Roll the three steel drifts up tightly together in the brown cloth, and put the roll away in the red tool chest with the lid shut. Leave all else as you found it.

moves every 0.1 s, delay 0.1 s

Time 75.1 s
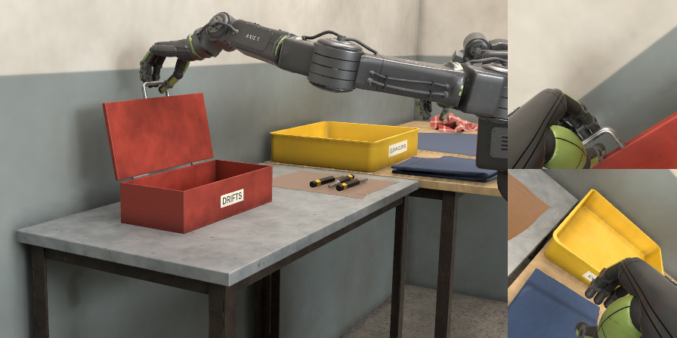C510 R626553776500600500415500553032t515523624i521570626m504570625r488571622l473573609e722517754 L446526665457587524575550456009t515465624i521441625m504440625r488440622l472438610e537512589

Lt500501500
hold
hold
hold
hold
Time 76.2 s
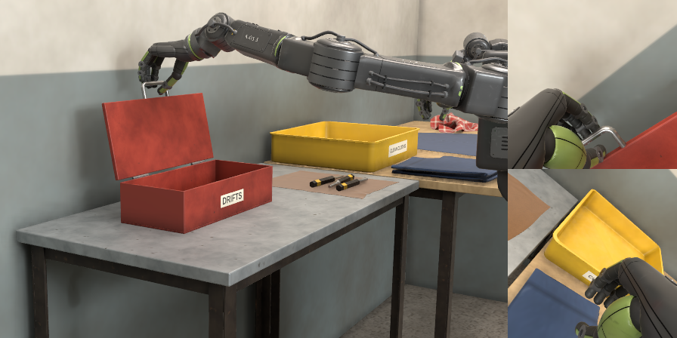C510 R626553776500600500415500553032t515523624i521570626m504570625r488571622l473573609e722517754 L446527664457587525575550456010t515466624i521441625m504440625r488440622l472438610e537512588

R488508487500498500500 L501496498r500491500l501491500
R488508487500498500500 L502494498
R489507487500498500500 L504492497
R490507487500497500500 L506488495
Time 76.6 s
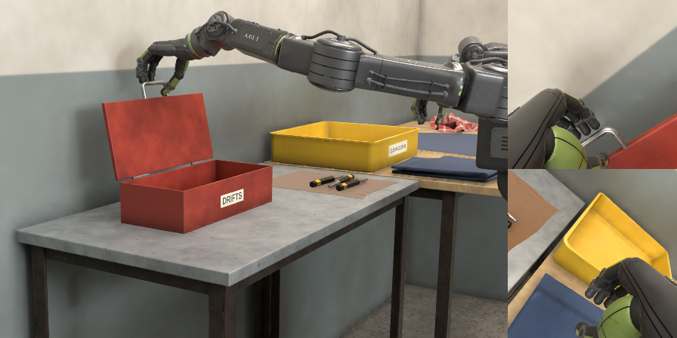C510 R621557771500600500414500550032t515523624i521570626m504570625r488571622l473573609e718519756 L446526664457587525575550456031t515476624i521430625m504430625r488430622l473428610e537512588

R489507488 L509482493
R489508488500498500500 L514479494
R489508487500497500500 L529490502498501498500
R489507487 L543503510497503495500e504493485
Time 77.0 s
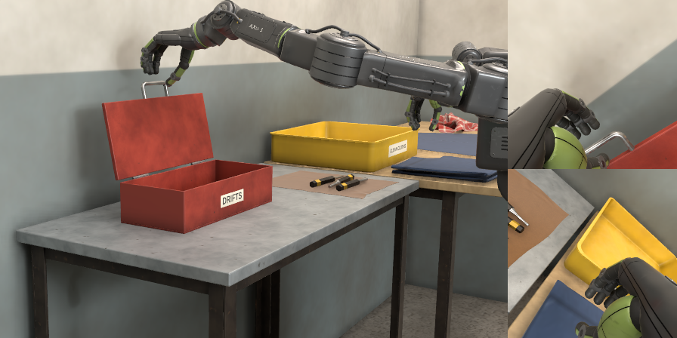C510 R616561766501600500412501547032t515523624i521570626m504570625r488571622l473573609e713522760 L451519662457587525575550456032t515477624i521430625m504429625r488429622l473428610e539509583

R489507488500498501500 L550511515496504494500
R489508488500498501500 L551511515495504494500
R489508488500497500500 L551512515495504494500
R489507488 L551511515496504494500
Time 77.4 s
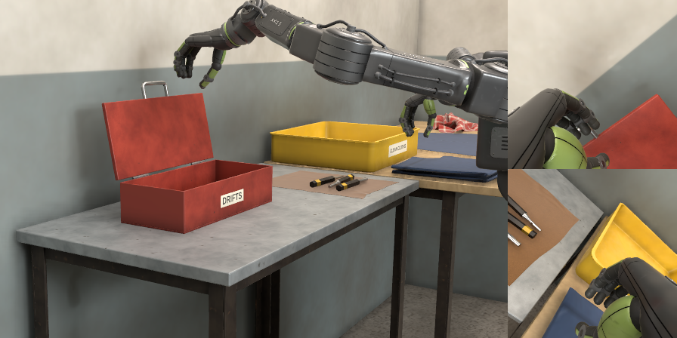C510 R611565761500600500410500544032t515523624i521570626m504570625r488571622l473573609e707525763 L472523669465591521576541449032t515477624i521430625m504429625r488429622l473428610e540507579

R489507488500498500500 L552511515496504494500
R489507487500498500500 L551511515495504494500e501493503
R489508487500497500500 L551511515495504494500e501491505
R489508487 L551512515496504494500
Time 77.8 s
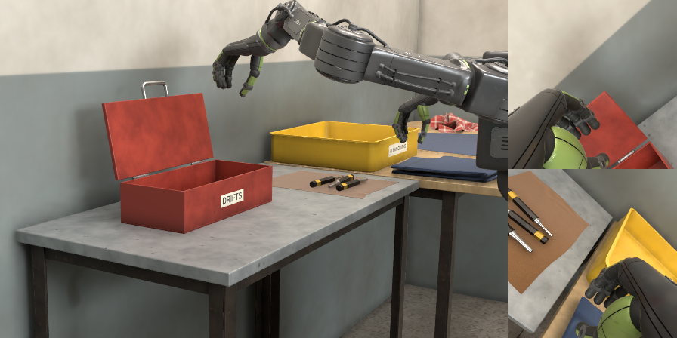C510 R606568755501600500409501541032t515523624i521570626m504570625r488571622l473573609e701529766 L494529676474595517576531443032t515477624i521430625m504429625r488429622l473428610e540505580

R489507488500498500500 L551512515496504494500
R488507488501498501500 L551511515495504494500
R489507487500497501500 L551511515495504494500
R490507487500497500500 L551511515496504495500e499493520
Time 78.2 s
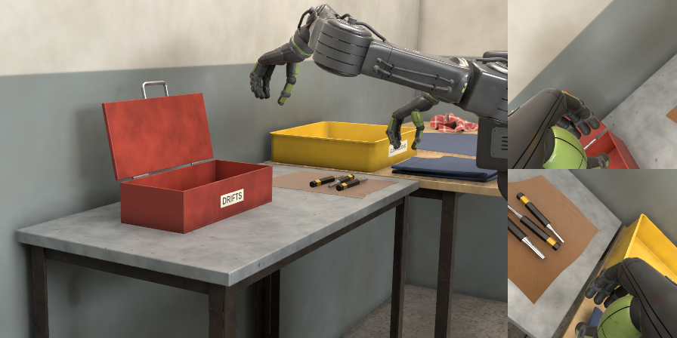C510 R601572751500600500408500538032t515523624i521570626m504570625r488571622l473573609e696532767 L514534682482598512575522438032t515477624i521430625m504429625r488429622l473428610e540504584

R489508488500498500500 L551512515496504495500e500491523
R488508487500498500500 L551512515496503494500
R488507487500498500500 L551511515495503494500
R489507488500498500500 L551511515495504494500
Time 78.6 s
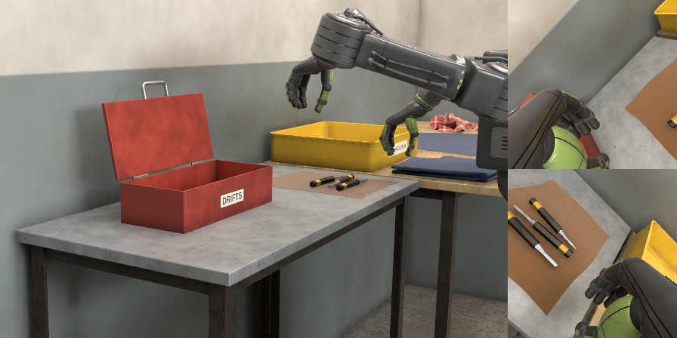C510 R596575746500600500406501535032t515523624i521570626m504570625r488571622l473573609e689537768 L536540689490599507573512433032t515477624i521430625m504429625r488429622l473428610e539501593

R490508488500498500500 L550512515496504494500
R489508488500498500500 L548515513496504495500e504496531
R489508487500498500500 L535527509497503496500e502504525
R489508488500498500500 L520541505e498516518
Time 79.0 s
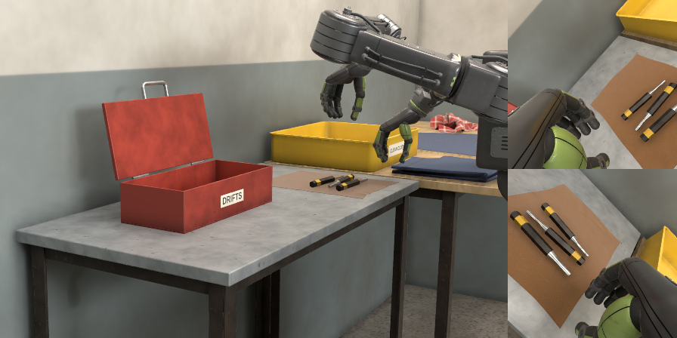C510 R592579741501600499405501532032t515523624i521570626m504570625r488571622l473573609e682541769 L557546695498600500570502428032t515477624i521430625m504429625r488429622l473428610e540499608

R490509489 L508551501e495525512
R492509490500499501500 L502553499500500499500
R495509493 L501553498
R496509495501499500500 L501553498
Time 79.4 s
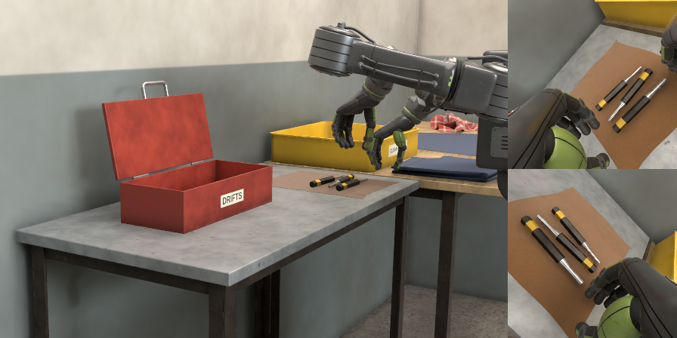C510 R587584737500600499405501530032t515523624i521570626m504570625r488571622l473573609e676545768 L562566697501600499569499427032t515477624i521430625m504429625r488429622l473428610e539508614

R496509495 L501548498e499528507
R496509495 L500539498e499521504
R498505496 L500522499
hold
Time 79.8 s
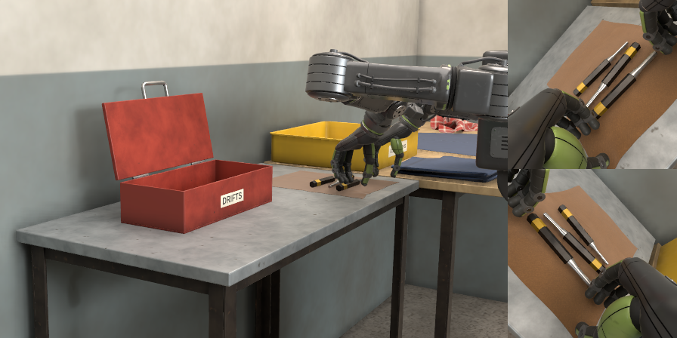C510 R585588735501600500404501529032t515523624i521570626m504570625r488571622l473573609e674548767 L563588697501600499569498427032t515477624i521430625m504429625r488429622l473428610e538521616

L501499499
hold
hold
hold
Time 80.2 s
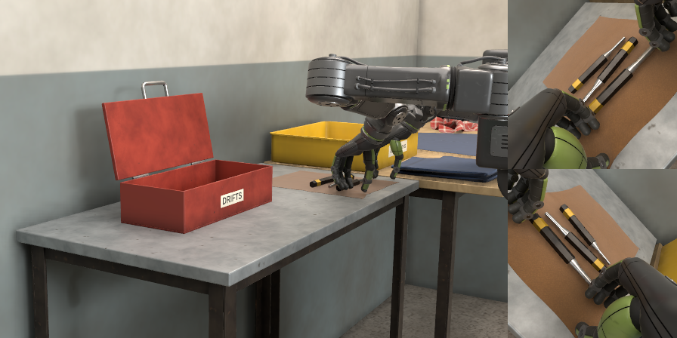C510 R585589735501600500404501529032t515523624i521570626m504570625r488571622l473573609e674548767 L563589697501600499569499427032t515477624i521430625m504429625r488429622l473428610e538521616

hold
R500498499 L499498499
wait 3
R500502499 L501502499
R499507499 L501508499
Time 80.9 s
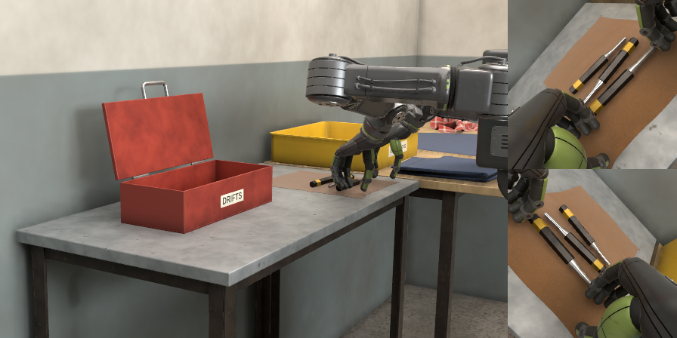C510 R585588735500600500404500529032t515523624i521570626m504570625r488571622l473573609e674548767 L563588697501600499569499427032t515477624i521430625m504429625r488429622l473428610e538521616

R499511499 L500511498
R499511500 L500511498
R500509499 L501510498
R501509499m500501500 Li500498501
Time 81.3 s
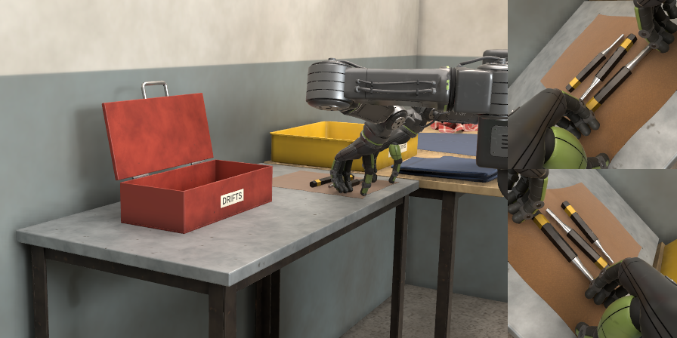C510 R585591735500600500404500529032t515523624i521570625m504569625r488571622l473573609e674549767 L563591697500600500569500427031t515477624i521431625m504430625r488429622l473428610e538524617

R501508500 L500508498m500499501
R501507500499500499500 L500507498t501497500i500500501m500500501r500505500l500504500
Rt501500501m500501500 L500506498t501491499i500502500m500502500
R501506500 Lt502486497i500505499m500503499l500504500
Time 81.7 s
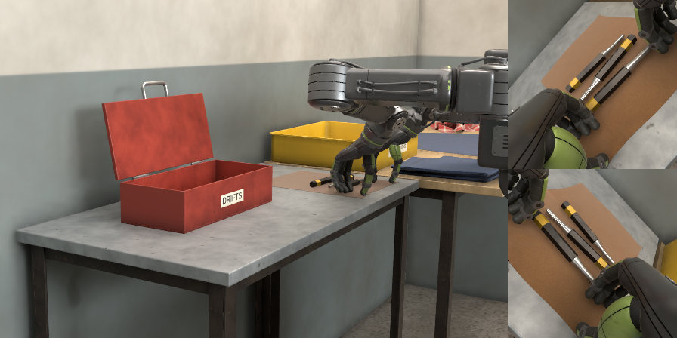C510 R585592735500600500404500529032t515523624i521570625m504570625r488571622l473573609e674549767 L563591697500600500569500427031t514477624i521431625m504430625r488430622l473428610e538524617

Lt501491498i500504499r500503500l500503500
Ri500501500 Lt500498500i500502500m500502500l500503500
Lt499503501i500500501m500500501r500502500
Lt499504501i500499501
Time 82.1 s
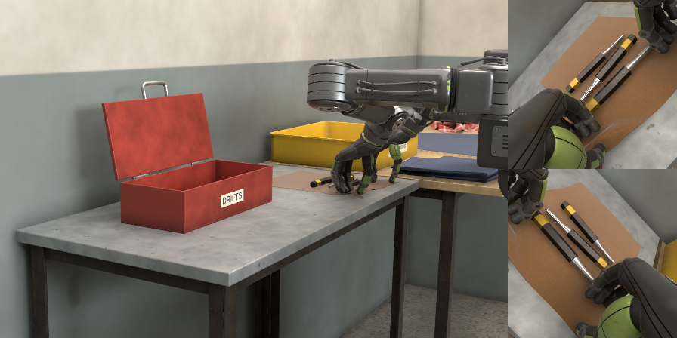C510 R585591735500600500404500529032t515523624i521570625m504570625r488571622l473573609e674549767 L562591697500600501569500427016t516465622i521434624m504433624r488435622l473433610e538524617

Lt500504501m500500501r500502500l500502500
Lt500503501
hold
Rt500505500i500496500m500496500r500495500l500496500 Lt500496499i500502500m500501500
R500506499500500499500i500495500 L501506497499500500500t502482494i500510498m500505499
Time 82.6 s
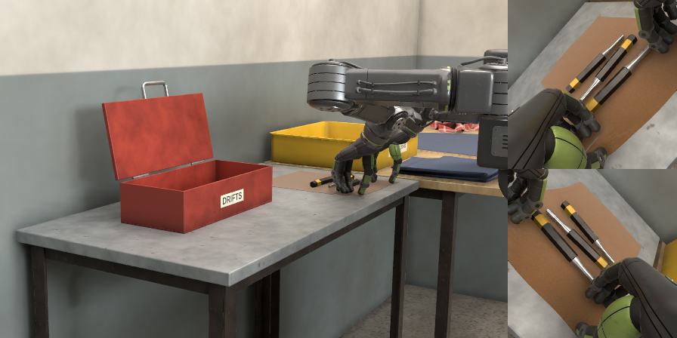C510 R585591735500600500404500529032t515523624i521570625m504570625r488571622l473573609e674549767 L563591697500600501569500427020t515469623i521434624m504434625r488438622l473436610e538524617

R500506500500500498500m500496500r500494500l500496500 L501506497500500501500t504468486i499518495m500509497
R501505500t500505500i500495500m500496500r500494500l500495500 Lt505466481i499520492m500511496r500501500l500501500
Rt500505500i500495500m500496500r500494500l500495500 Lt503476486i499517493m500509497r500503500l500503500
R502505499i500495500m500496500r500494500l500495500 L500505497i499518493m500506498r500504500l500504500
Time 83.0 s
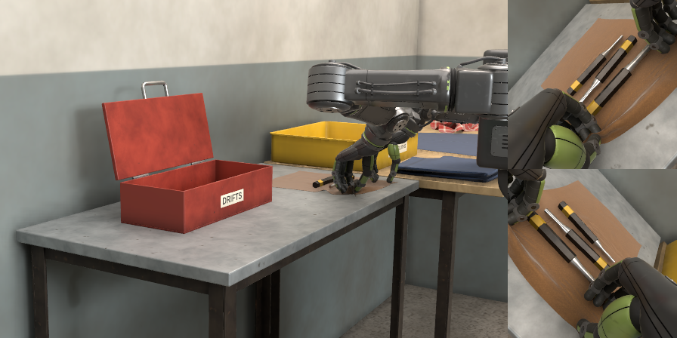C510 R584591735501600499404501529023t515528624i521566625m504566625r488564622l473568609e673549767 L563592697499600502569502427000t516452618i520441623m504442622r488438622l473436610e538524617

Rt500505500i500494500m500496500r500494500l500495500 Lt504477487i500519493m501505499
Rt500505500i500494500m500496500r500494500l500494500 L499506497t504477486i500520492m501506498r500503500l500503500
Rt500505500i500494500m500496500r500494500l500494500 Lt504476486i500521492m501507498r500503500
Rt500505500i500493499m500495500r500494500l500494500 Lt503476485i498522491m500507497l500503500
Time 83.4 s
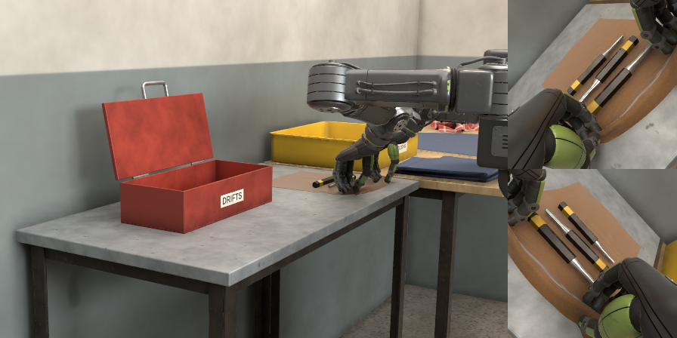C510 R584591735501600500404501529011t515534625i521561626m504560625r488556622l472560609e673549767 L563591697499600502569502427000t517451618i521440624m505444622r488442622l472441610e538524616

Rt500505500i499493499m500496500r500494500l500494500 L500506497498500499500r500502500
R502506500t500505500i499493499m500495500r500494499l500494500 L501505498t503475484i497522491m500508497r500502500
R502506500t500505500i500494500m500495500l500494500
Rt500506500i500494500m500495500l500495500 Li497523491l500501500
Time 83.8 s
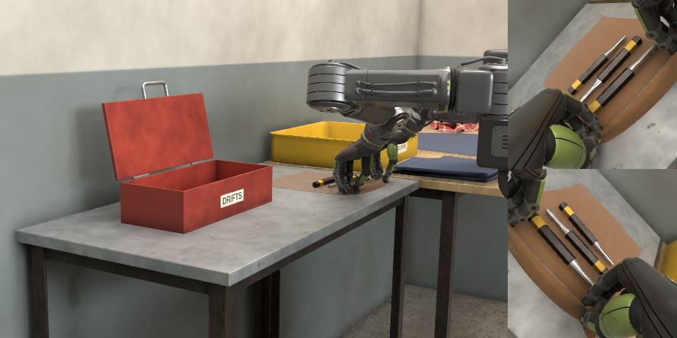C510 R584591735501600499404501529000t515540625i521555626m504555625r487548622l472553610e673549767 L563591697499600502569502427000t517450618i522440624m504446623r488445622l472443610e538524616

Rt500506500i500499499m500495500r500499500 L500506497t504474484i498524490r500501500l500502500
Ri499500499m500494500 Li500524490m501508497
R502506500t500505498i499495498m500498499 Lr500501500
Rt502526490i498482493m501492496 Lt503474483i497525489r500501500
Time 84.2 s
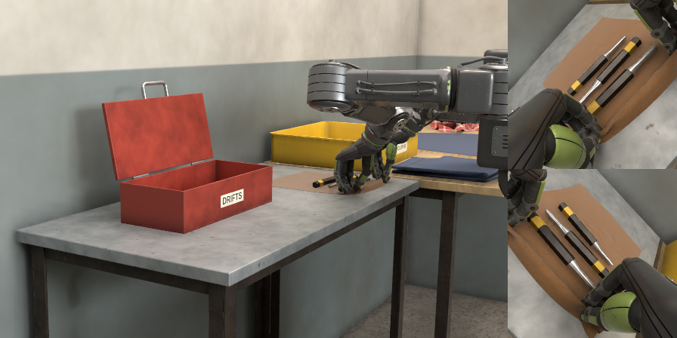C510 R584591735501600500404501529000t515541626i521554627m504551627r487547621l472549610e673549767 L563591697499600502568502427000t517450619i521440625m504447623r488446622l472445610e538524616

Rt505542479i497474488m501488493 Lt504473483i499525489m501508496l500501500
Rt508550470i498469484m501485492 Lr500501500
Rt508550470
Ri496471484 Lt503473482i498526489m500509496r500501500
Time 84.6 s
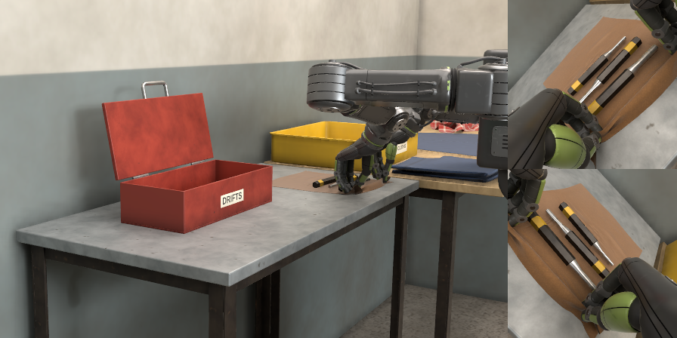C510 R584591735501600500404501529000t514542626i521552626m503551626r487547621l472549610e673549767 L563591697499600502568502427000t518450619i522440625m505447623r488447622l472446610e538524616

Li498526489
R502504499 L499505497
R501500499 L499501497t504472482r500501500l500501500
R500494499 L498495498i499527488
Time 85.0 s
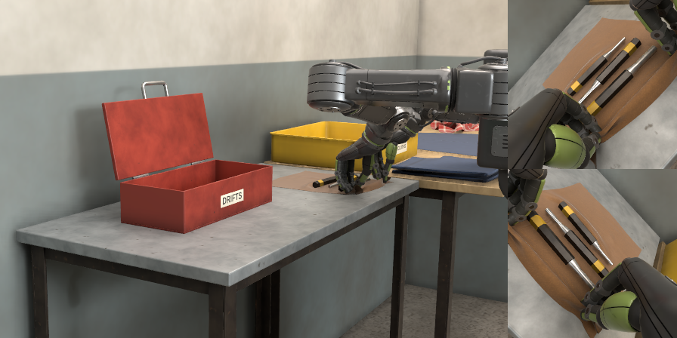C510 R585591735501600500404501529000t515543625i522552626m505552626r487547621l472549610e673549767 L563591697499600502568502427000t517450619i521440625m503448624r488448622l472446610e538524616

R498487501 L496487500t504471481r500501500
R497483501 L496483501m501509496r500501500l500501500
R498488501 Lm501509495
Li499528487r500501500
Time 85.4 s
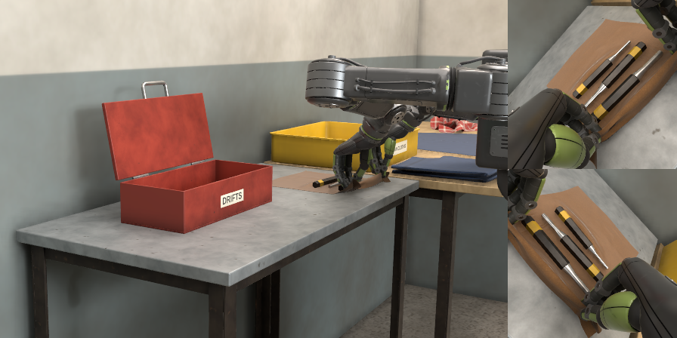C510 R583587736502600499404502529000t515543625i522552626m505552626r487547621l472549610e672547767 L562587698500600500569500427000t517450620i521440626m503448624r488449622l472447610e538522616

L500499499m502509495l500501500
hold
R501499499
hold
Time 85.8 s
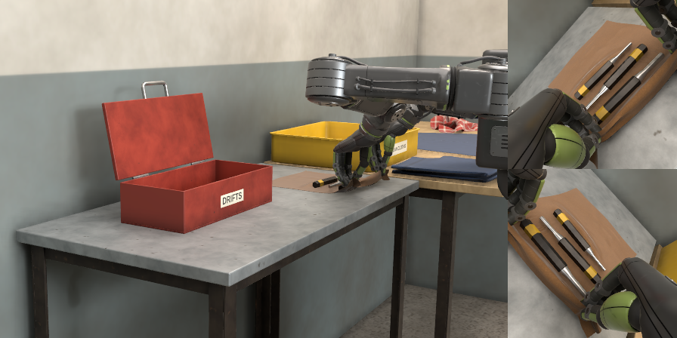C510 R583586736502600499404502529000t515543625i522552626m505552626r487547621l472549610e672547768 L562586698500600500569500427000t517450620i521440626m504448624r488450622l472448610e538521616

hold
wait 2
R490489505 L490489506
R480481512 L479481514501500501500
R473483516 L471483519
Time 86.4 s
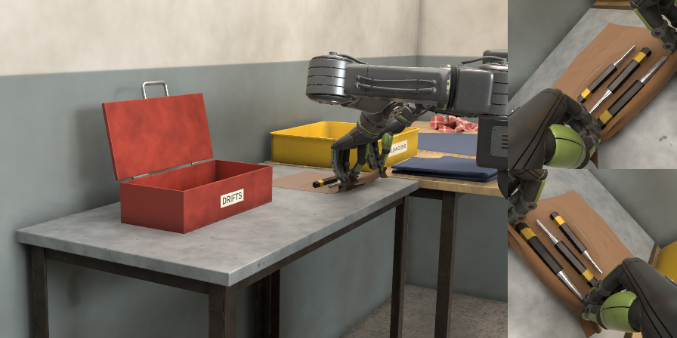C510 R581584738502600499404502529000t515543625i522552626m505552626r487547621l472549610e670547768 L559583700499600500569501427000t517450620i521440626m504448624r488450622l472448610e538520616

R470491517 L468491519e501494502
R470499517 L468498519
R472505517 L470504518
R476509514 L475509515
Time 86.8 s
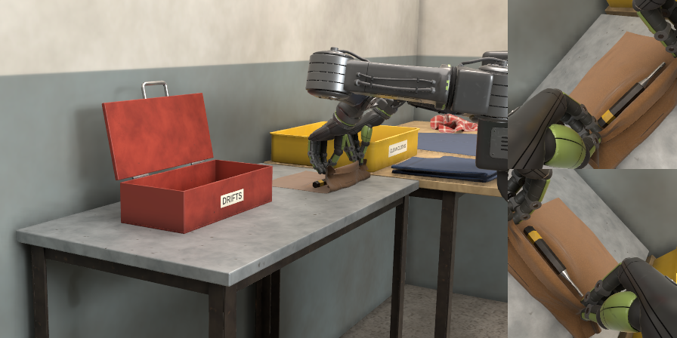C510 R566582746503600499404503529000t515543625i522552626m505552626r487547621l472549610e659547767 L544581709499600500569501427000t517450620i521440626m504448624r488450622l472448610e538519618

R481511511 L479511512
R484511509 L483512510
R487511508 L486512508
R492507505 L491507504
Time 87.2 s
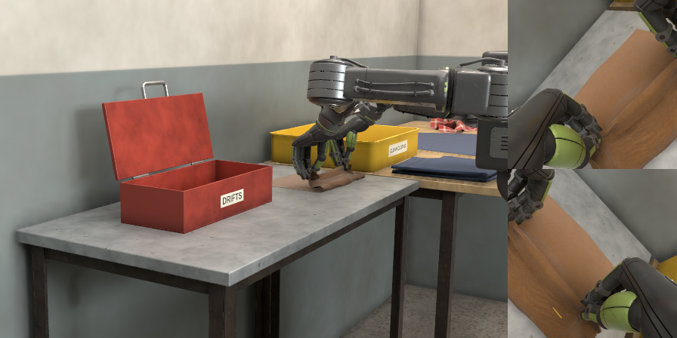C510 R559586750502600499404503529000t515543625i522552626m505552626r487547621l472549610e655548765 L536586714499600501569501427000t517450620i521440626m504448624r488450622l472448610e539522621

hold
hold
hold
hold
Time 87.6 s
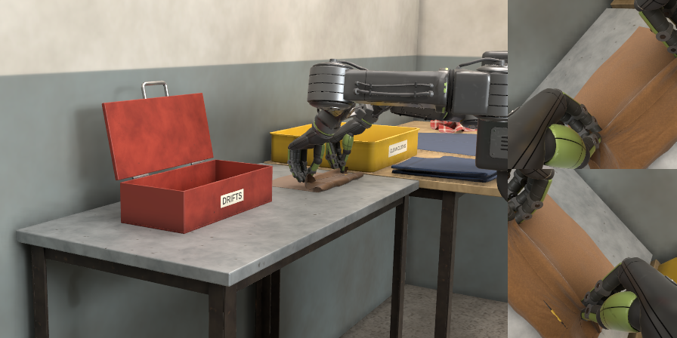C510 R558588751502600499404502529000t515543625i522552626m505552626r487547621l472549610e654549765 L535587715499600501569501427000t517450620i521440626m504448624r488450622l472448610e539524622

R500498499t507548471i495471485 Lt504471481i499528488
Rt504534482i497482491m500493495r499506501l499505500 L500498499t502482489i499519492m500503497r499495500l500495500
R500497499t501505495i499503499m499508498r500512501l499514501 Lt499506501i500503498m500491501r499485501l499488500
R501497499t500483499i499516499m499516499r499520500l500520500 L500497499t498524504i500491499m500483501r500483500l500482500
R501497499t501478499i499518499m499515499r500515500 Lt498528505i500489500m500483502r501488499
Rt501478500i499517499m500513500r501509499l501507499 L501497499t499524503m500488500r501492499l501491499
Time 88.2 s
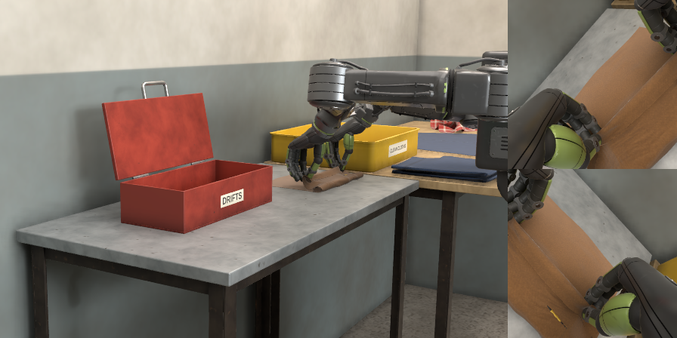C510 R558587751502600499404502529001t514542623i521557626m504559625r487558622l471561610e654549765 L534587715499600501569501427001t516456621i521440625m504440624r487437623l471437610e539524621

R500496498t500491500i500507500m500506500r501506500l501506499 L501496499t500510501m500496500l501495499e500496500
R498493500i500501500m500502500 L498494500t500502500i500499500e501494502
R484485509t500501501m500500501 L484486508t500499500
R471481519l500501500 L471481516
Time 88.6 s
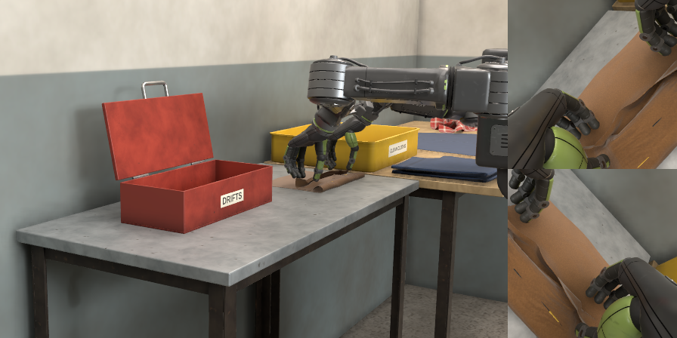C510 R558586752502600499404502529034t515522624i521572625m504571625r488570622l472572609e653548765 L534585715499600501569502427034t515478624i521429626m504429625r488430622l473427609e539522622

R461486524 L462485523t500499500
R461504523m500499500 L463505522
R470518518 L471519517e509514522
R481524512 L482524510
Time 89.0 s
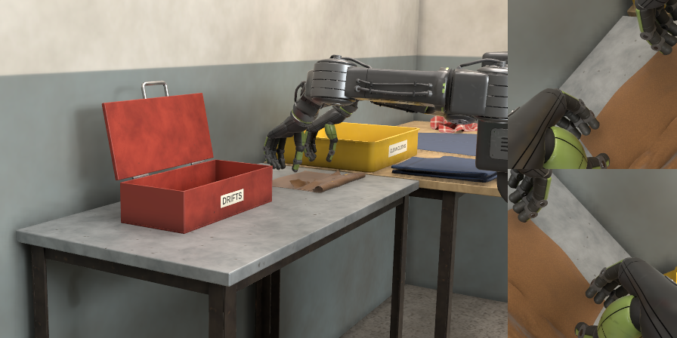C510 R541583762502600499404503529033t515523625i521571625m504571626r488571622l472573609e638546760 L518583725499600501569501427032t515477624i521429626m504430625r488430622l473427609e543524631

R492517505 L492516504
hold
hold
R501499499
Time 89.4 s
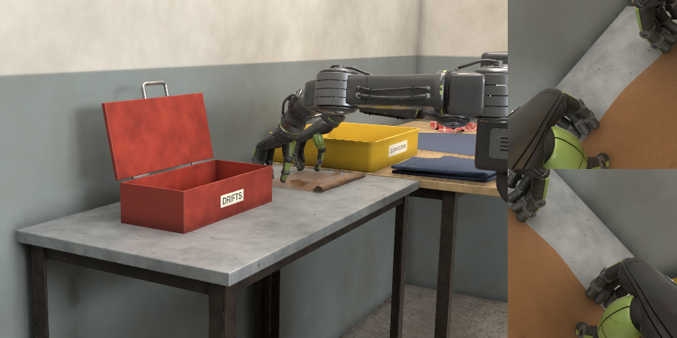C510 R538589764502600499404503529032t515523625i521571625m504570625r488571622l472573609e636547759 L514589727499600501569501427032t515477624i521429626m504430625r488430622l473427609e544527633

hold
L500500499
hold
R500499498
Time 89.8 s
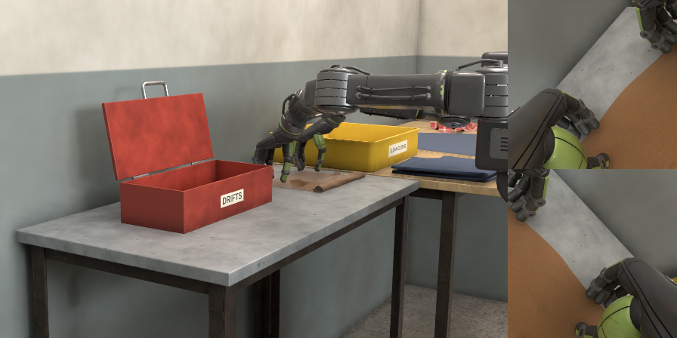C510 R538589764502600499404502529032t515523625i521571625m504570625r488571622l472573609e636547759 L514589727499600501569502427032t515477624i521429626m504430625r488430622l473427609e544527633

hold
hold
hold
R501502499 L500501499
R501507499 L499506500
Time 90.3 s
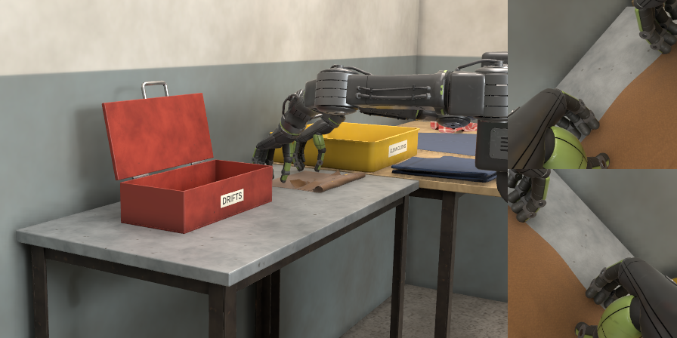C510 R538590764502600499404502529032t515523625i521571625m504570625r488571622l472573609e636547758 L514589727499600501569502427032t515477624i521429626m504430625r488430622l473427609e544527633

R501510499 L499510500
R501510499 L499511499
R501511499 L500511498
Ri501500501
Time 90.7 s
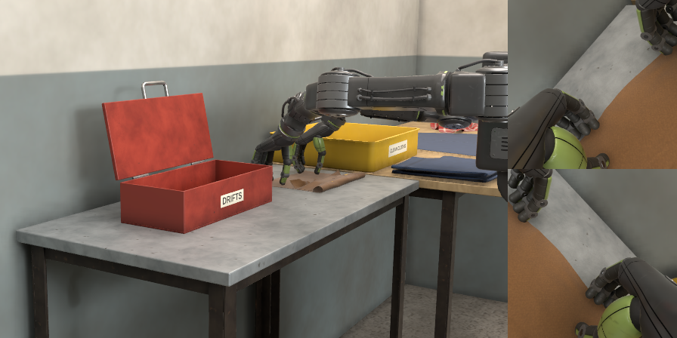C510 R538591764501600500404501529031t515523625i521570625m504570625r488571622l472573609e636549758 L514591727498600502569502427032t515477624i521429626m504430625r488430622l473427609e545529634

R501510499m500501501 L499510499i501501500
Rm500502501 L499509499
R501509499 L500508499
hold
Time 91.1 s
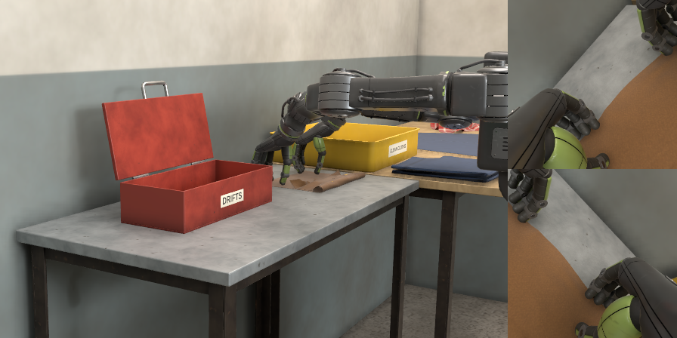C510 R537591764500600500404501529032t515522625i521569625m504570625r488571622l472573609e636549758 L514591727499600501569502427032t515477624i521430625m504430625r488430622l473427609e545529635

Rt500501499 Lt500499501
Ri500502500
Rm500503500
Rt500501500m500503501
R502509499i501503501 Lt501499500i499499500
R502509499500499498500t500504501i500497501m500497501r500494500l500495500 L499508498499500500500t501494500i499505500m500504500r500505500l500505500
R502508499500499499500m500496501 L499508498499500499500
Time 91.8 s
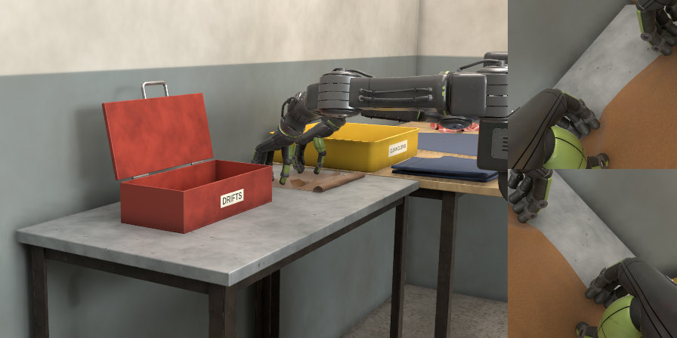C510 R537591764500600500404500529031t515524624i521569625m504570625r488571622l472573609e636549758 L514591727499600501569501427032t515477625i521430625m504430625r488430622l473427609e545529635

R502508499500500499500t500504500i500496500m500495500r500494500l500495500 L499507499499500499500t500494500i500505500m500504500r500505500l500505500
Rt500506500i500494500m500495500r500494500l500495500 Lt500494499i500506500m500504500r500505500l500505500
Ri500494500m500495500r500494500l500495500 L500507499499500500500t500494499m500504500r500505500l500505500
Rt500506500i500495500m500495500r500494500l500495500 Lt500495500i500505500m500504500r500505500l500505500
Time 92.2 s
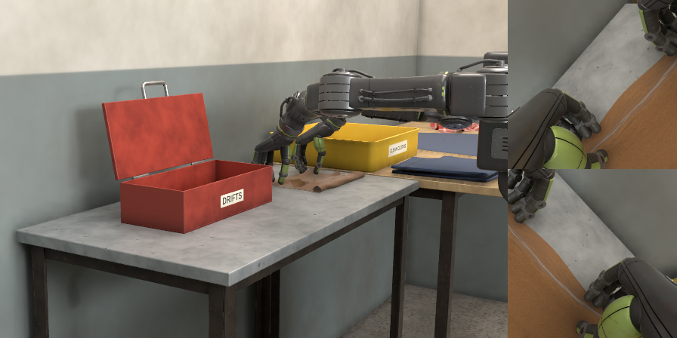C510 R537591764500600500404500528023t515525625i521564626m504564625r488562622l472566609e636549758 L514591727500600500569500427020t515471624i521437625m504435625r488437622l472434609e545529635

R501508500t500508500i500494500m500495500r500494500l500495500 L501506498t500496500i500505500m500504500r500505500l500504500
R501507500t500509499i500494500m500495500r500494500l500495500 L501506497t500496500i500505500m500504500r500505500l500504500
Rt501510499i500494500m500495500r500494500l500495500 Lt500495500i500505500m500504500r500505500l500504500
R502507500t501510499i500493500m500495500r500494500l501495500 L500507498t500495500i500505500m500504500r500505500l500504500
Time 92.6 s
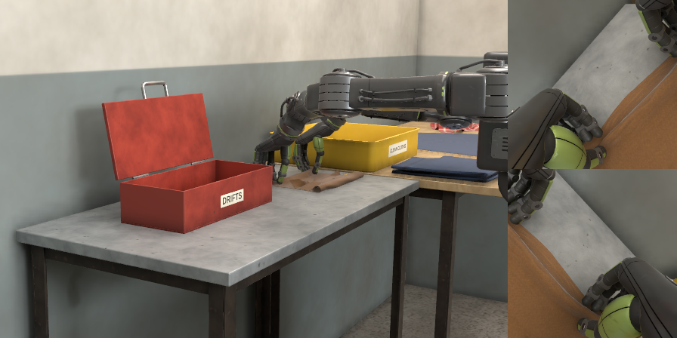C510 R537591764500600500404500528009t515532625i521556626m504557625r488554622l472559609e636548758 L514591728500600500569500427009t515467625i521444625m504441625r488444622l472440609e545529635

Ri500493500m500495500r500494499l501495500 Lt500494500i500505500m500504500r500505500l500504500
Rt500506500i500493499m500495500r500495499l500495500 L500507497t500493499i500505500m500505500r500505500l500504500
Rt500506500i500494499m500495500l500495500 L499506497t501492499i500506499m500505500r500505500l500505500
Rt500506500m500495500l500495500 Lt501491499i500506498m500505500r500505500l500505500
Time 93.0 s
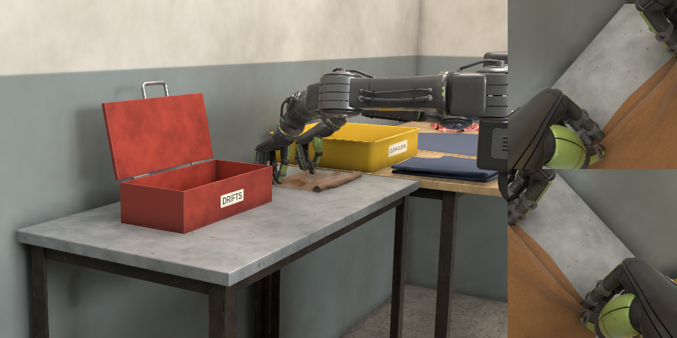C510 R537591764500600500404500528000t515538625i522551626m504551626r487547621l472552609e636549758 L514591727501600500569500427000t515463625i521449626m504447625r488450622l472445609e545529635

Rt500508498i499494498m500498499 L499506498m500505500l501505500
Rt502523491i498486495m500495497 Lt500494499m500505500l501504500
Rt504537480i497477489m501491494 Lt501488496i499505498m500501499
Rt506546471i496472485m501488493 Lt503471487i498514494m501505496
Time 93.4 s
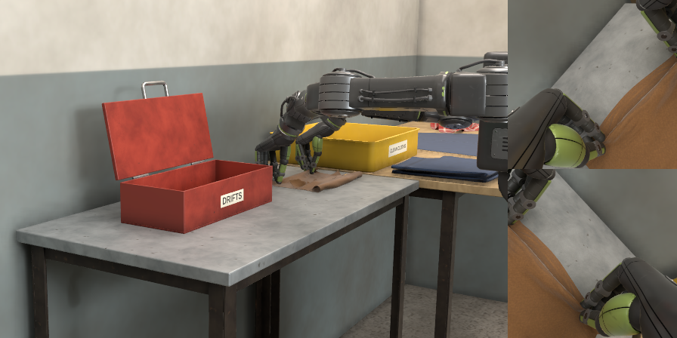C510 R538591764500600500404500528000t515540625i522551626m504549625r487547621l472549609e636549758 L514590727501600500569499427000t515462626i521450625m504451625r488453622l473450609e545529635

Lt506456475i497522489m501509494
Lt507454471i497526486m501512493
Lt507456472
hold
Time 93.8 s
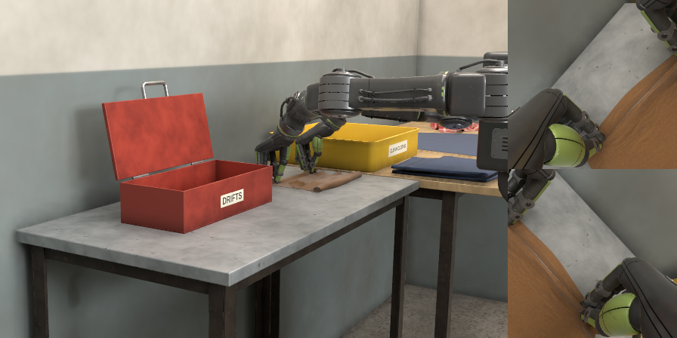C510 R537591764500600500404500528000t515541625i522551626m505550625r487547621l472549609e636549758 L514591727500600500569500427000t514455623i522450626m505451624r488453622l473451609e545529635

Lt507460474
R501504500 L500503498
R501499500 L500498499
R503492499 L502491498
R505484497 L504483496
